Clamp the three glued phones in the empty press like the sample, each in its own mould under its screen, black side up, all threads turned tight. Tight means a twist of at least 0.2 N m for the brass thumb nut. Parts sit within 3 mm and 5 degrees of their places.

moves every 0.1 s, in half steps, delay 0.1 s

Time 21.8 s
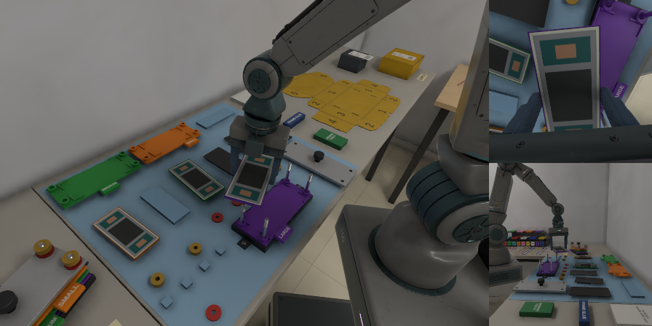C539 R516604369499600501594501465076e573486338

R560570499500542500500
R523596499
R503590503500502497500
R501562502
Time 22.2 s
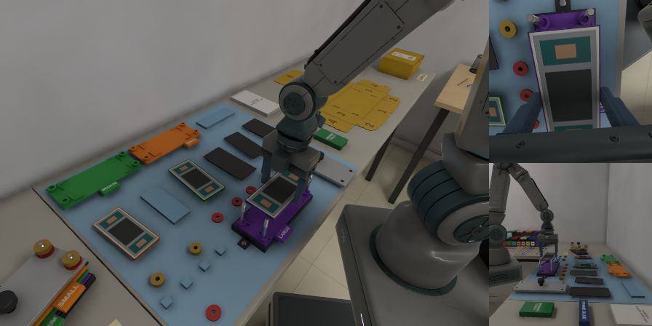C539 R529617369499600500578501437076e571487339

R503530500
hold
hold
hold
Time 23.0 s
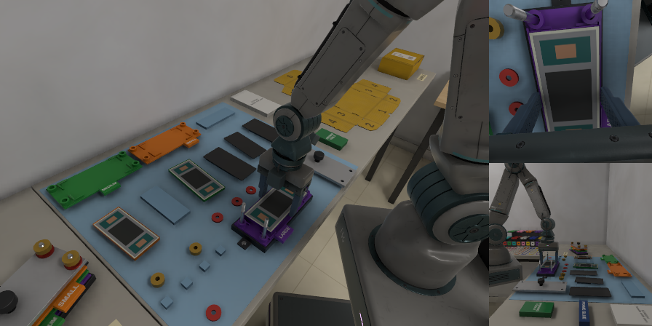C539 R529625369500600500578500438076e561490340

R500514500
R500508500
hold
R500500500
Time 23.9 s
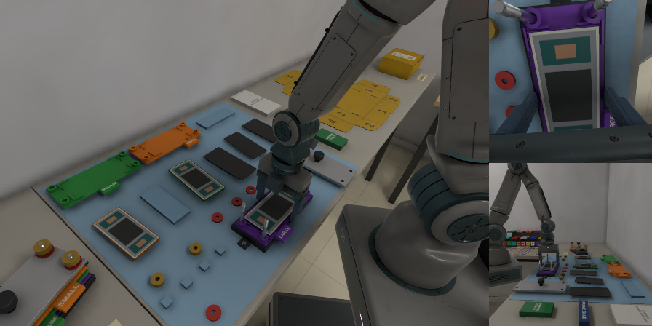C539 R529628369500600500578500438087e558491341

R500494500
R500466500
R500432503
R501402510500494500500
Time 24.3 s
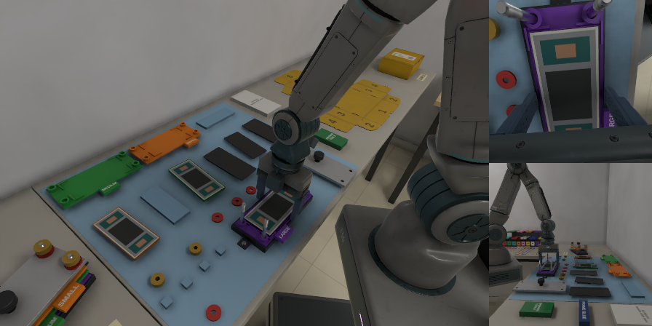C539 R529626369500600500578500438087e560490340

R501396528500484500500
R502430570500464500500
R506476608502444499500
R506510630500434497500
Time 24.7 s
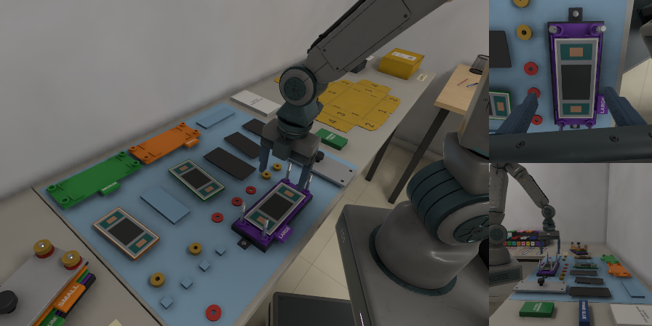C539 R529607376499600501585501448087e578485339

R506520632499432498500
R507524631500430500500
R506526632501430502500
R506526630503430500500
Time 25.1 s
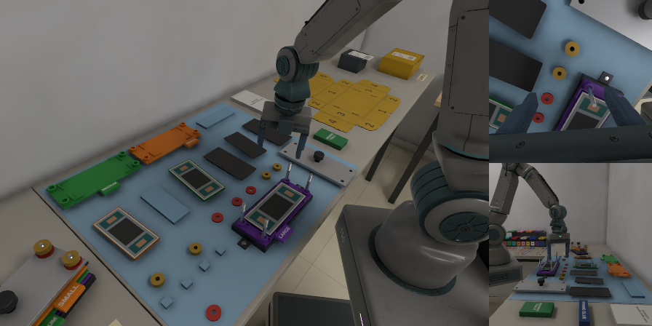C539 R531611405500600500600500499087e561492353

R506524630502430499500
R504524631500430500500
R504524631500430500500
R506524630501432502500
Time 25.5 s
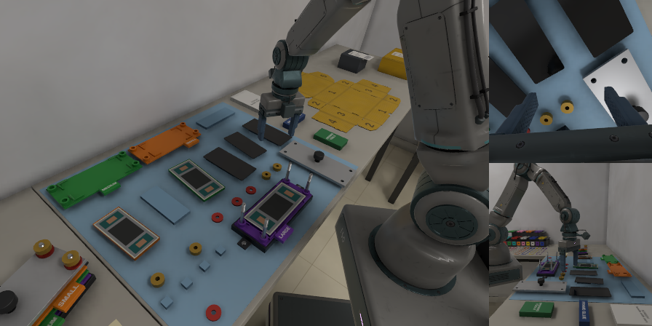C539 R532616432500600499589500546087e554501373

R505526620501436502500
R505536583501454502500
R502542543501476502500
R499528511
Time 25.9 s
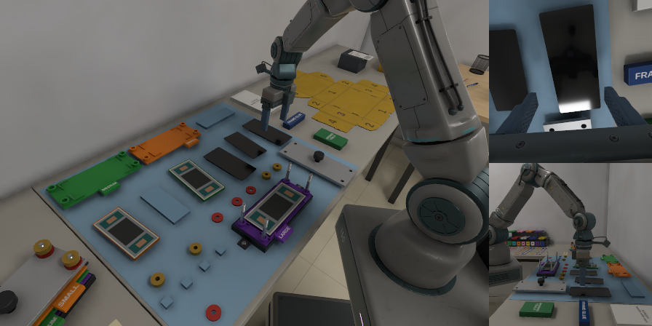C539 R534623453500600499565501576087e554511388

R498510501502498499500
hold
hold
hold
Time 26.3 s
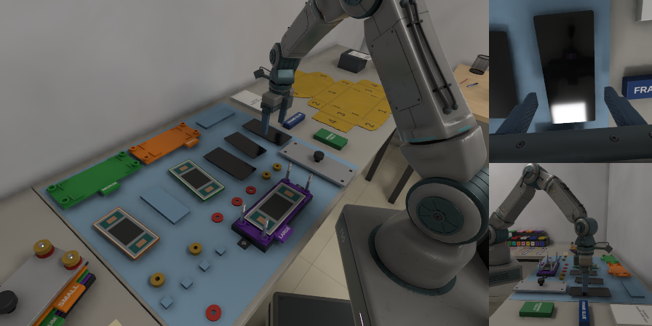C539 R533625454500600500564500577087e553512388

hold
R500516500
R500530500
R502534499
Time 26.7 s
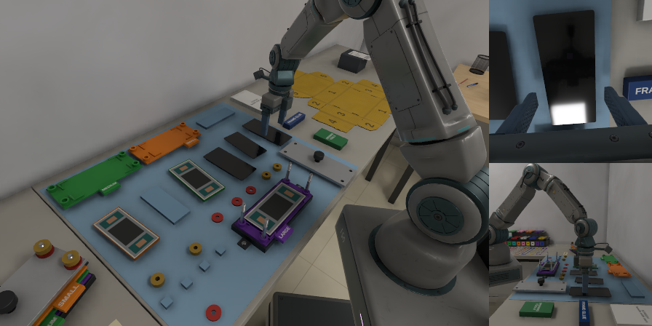C539 R533627454500600500564500577087e553512388

R502524499
R502512499
hold
hold
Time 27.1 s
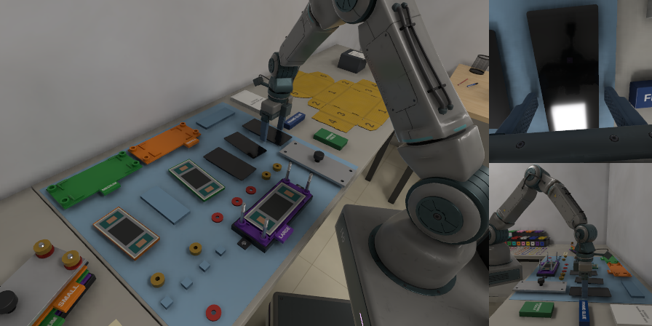C539 R534631454500600500564500577087e552514391

R500500500500500500482
hold
hold
hold
R500494500500500500496
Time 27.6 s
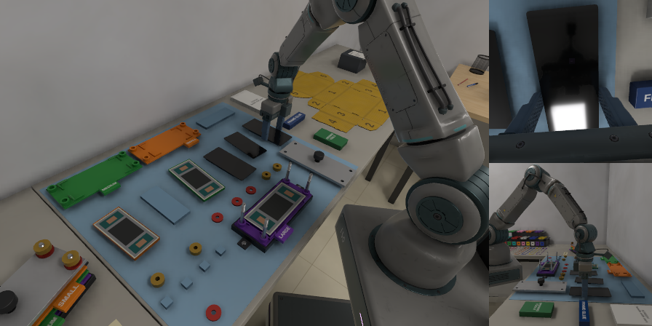C539 R534631454500600500564500577072e552514391

R500466500
R500432494500504500500
R497412463501518502500
R494416429500536500500
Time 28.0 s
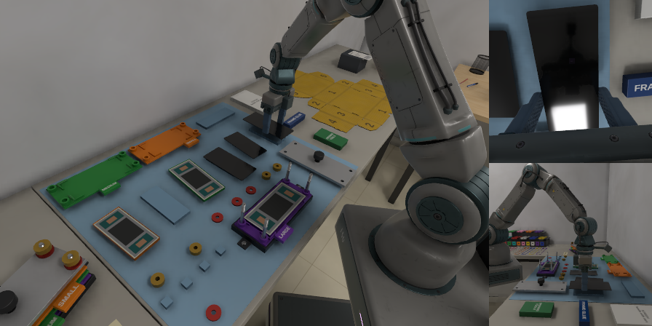C539 R534622453500600500566500575072e554511388

R491438394500552500500
R491462376499562498500
R490478366497566500500
R489480367498568501500
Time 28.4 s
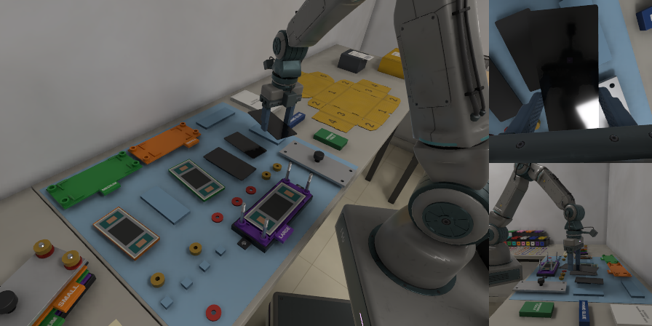C539 R532611431500600501589500546072e557499369

R489478367500568500500
R490478366499568498500
R490478366497566500500
R489478367498566501500
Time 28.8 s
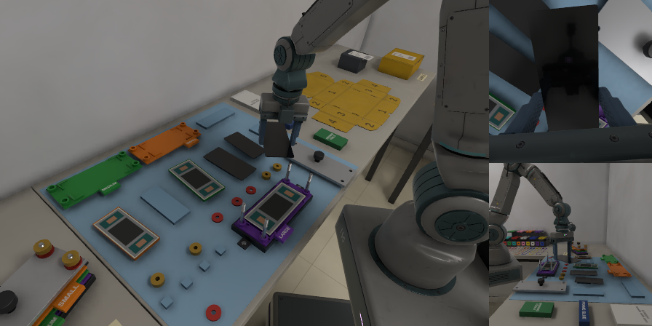C539 R529607404500600501600500500072e564490351

R489478367498568501500
R489484367499568498500
R490506377497564500500
R491534394498554501500
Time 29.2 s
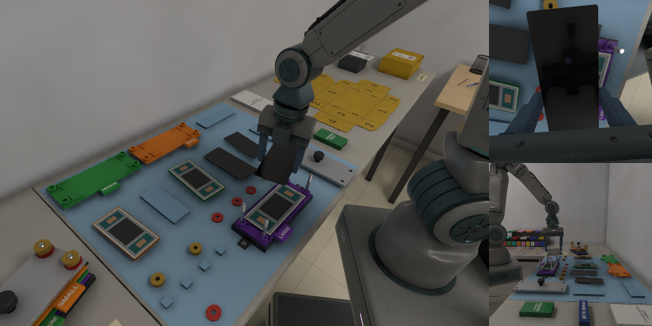C539 R527604374500600500587501450072e581485339

R494572434498534501500
R496596474
R499590498499504498500
R501564504
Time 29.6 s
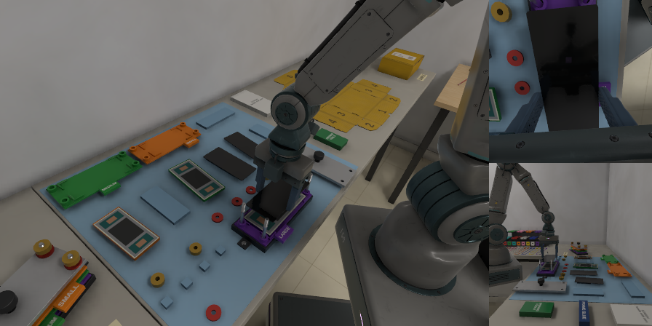C539 R526619365499600500578500438072e571487337

R503530503
hold
R500500500
hold
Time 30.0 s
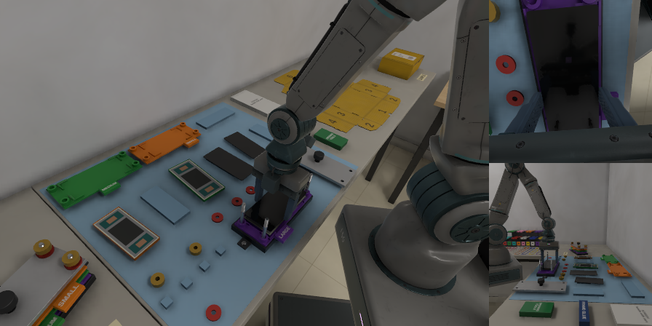C539 R526625365500600500578500437072e561490339

hold
R500506500
R500514500
R500512500
hold
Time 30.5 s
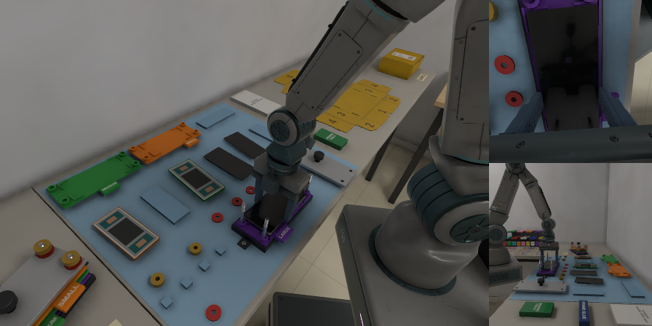C539 R526626365500600500578500437072e559490339

hold
R500502500500500500528
hold
hold
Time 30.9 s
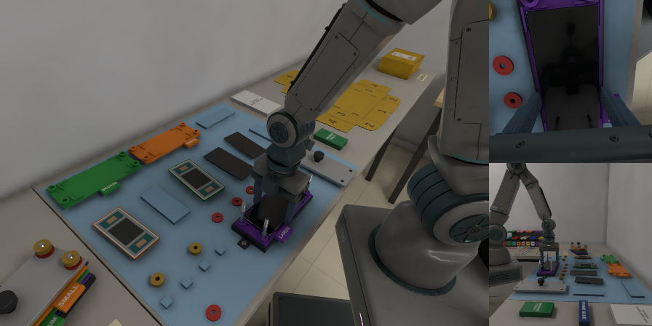C539 R526627365500600500578500437093e559491339

hold
R491488502
R480470507
R451464516
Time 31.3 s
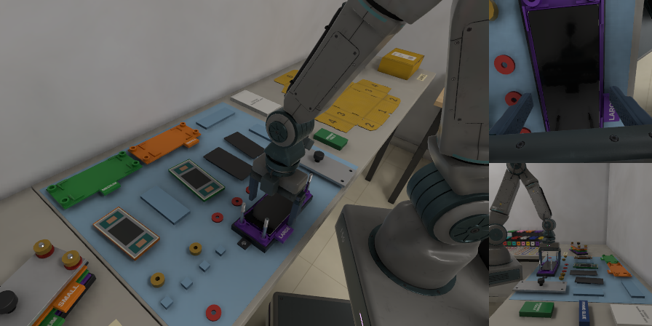C539 R525625365500600500578500437100e559490339

R413478527
R381494536
R371500540
R372498541
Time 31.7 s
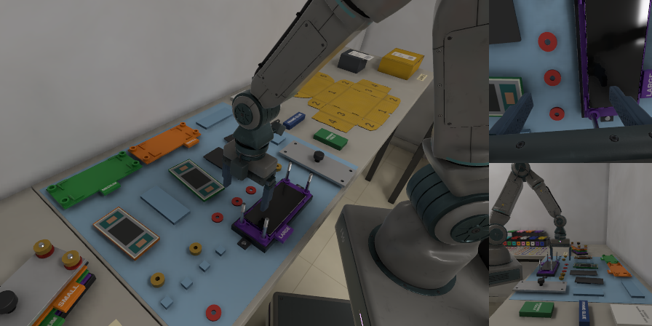C539 R503621372500600500578500437100e549495339

R372498541
R369500541e425552520
R369498541e426558524
R369498541
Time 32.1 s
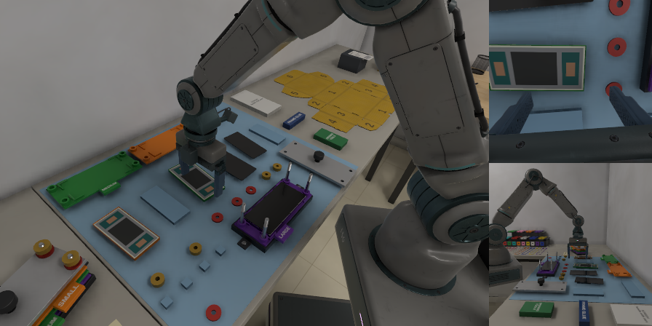C539 R477621381500600500578500437100e532506343

R369498541
R369498541
R371498543
R376498540
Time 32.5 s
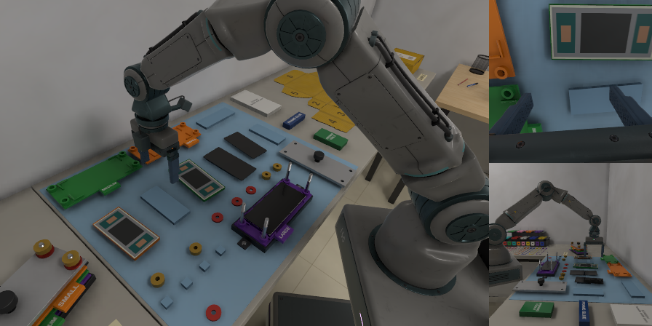C539 R453620388500600500578499438100e521518346

R387498537
R400498533
R417498526
R434498522
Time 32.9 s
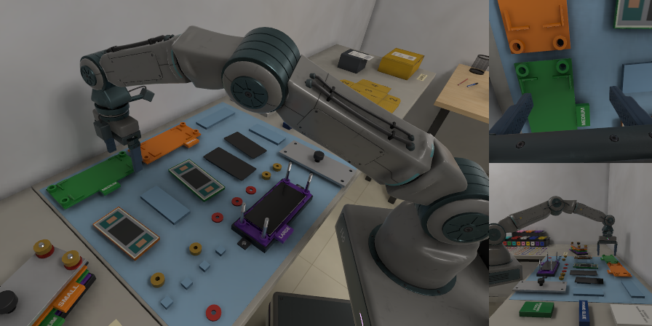C539 R430620396501600500578499438100e507546357

R455498515
R477500507
R491498502
hold
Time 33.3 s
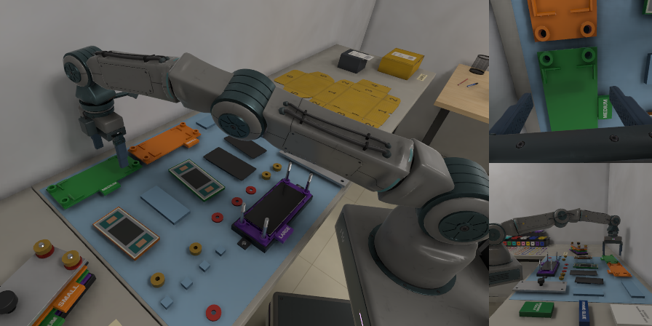C539 R424620398500600500578500437100e504558362

hold
hold
R500520500
R500540500
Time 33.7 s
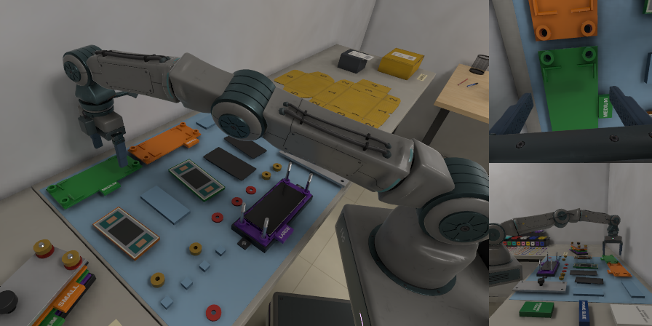C539 R424621398500600500578500437100e504559363

R500550500
R502542499
R503532500
R500520500
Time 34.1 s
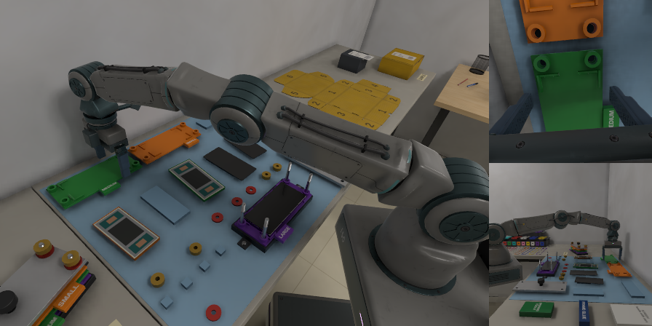C539 R424629398500600500578500438100e504561362

R500510500
hold
hold
hold
R500500500500500500476
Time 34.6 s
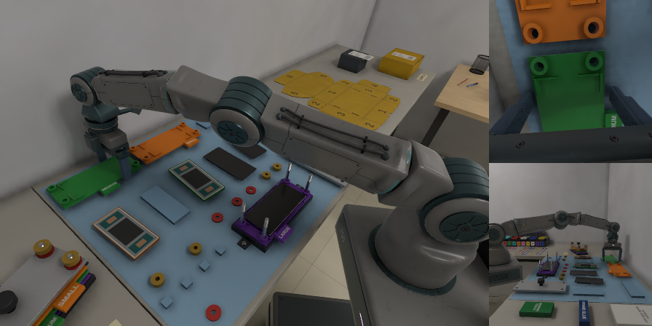C539 R424631398500600500578500438100e504561362

hold
hold
hold
R507488499
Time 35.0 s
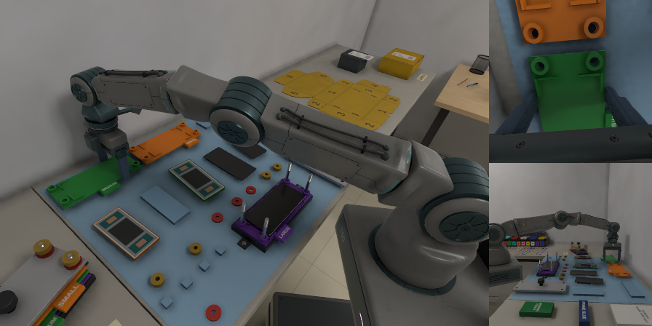C539 R424631398500600500578500438087e504561362

R519468497
R537454494
R565462489
R583476487
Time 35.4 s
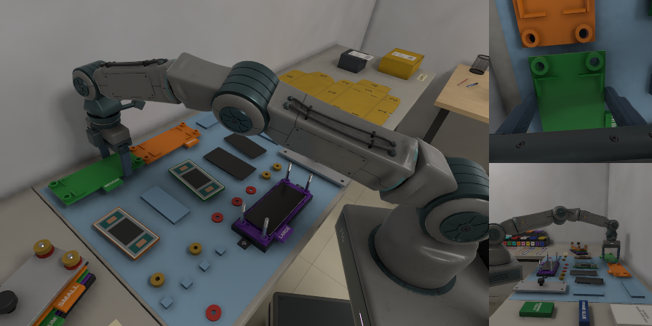C539 R427626397500600500578500438087e505551359

R601478482
R618476481
R631472477
R635472476
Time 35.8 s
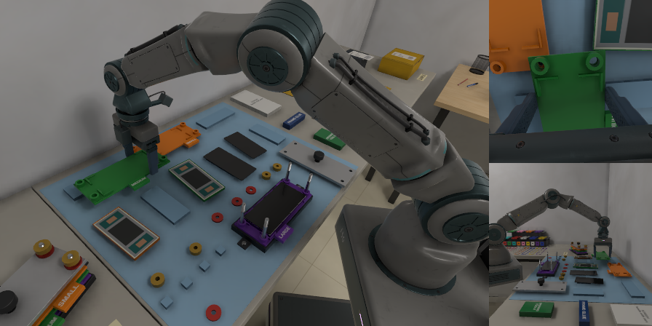C539 R450620394499600500578501438087e520521350

R635472476
R635474479
R635472479
R634472478
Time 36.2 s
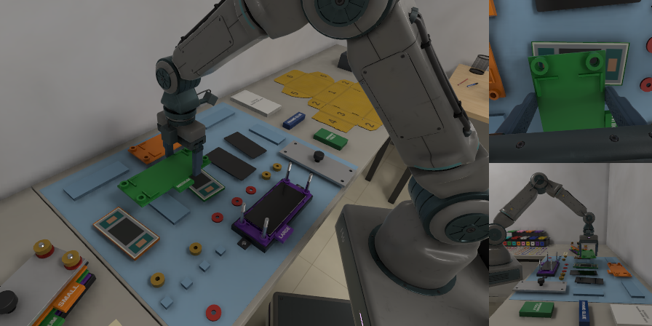C539 R474616389499600500578501438087e533507346

R634472478
R634474478
R632474479
R632472479
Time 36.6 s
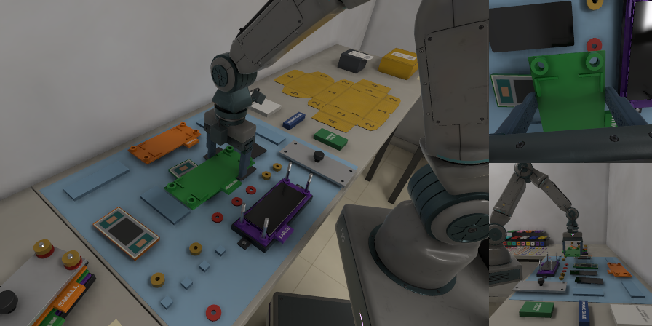C539 R504610384499600500578501438087e558491342

R632472479
R632472479
R603490482
R563518491
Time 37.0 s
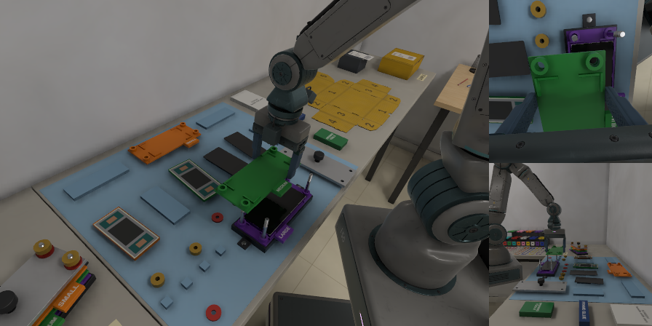C539 R531604379499600500578501438087e583485340

R524528498500502497500
R508516501
hold
hold
